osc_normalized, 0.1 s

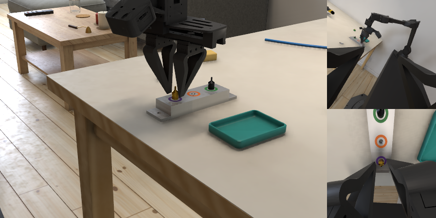R 458 -155 39, 0 0 -100, 34 -94 0, 22. L 241 154 225, 33 -94 -12, -89 -35 29, 66. Camera 132 -674 275, 47 79 -40, 86 -51 0

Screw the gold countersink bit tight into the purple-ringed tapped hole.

[0.000, 0.000, 0.000, 0.000, 0.000, 0.000, 0.34, 0.000, 0.000, 0.000, 0.000, 0.000, 0.000, -1.00]
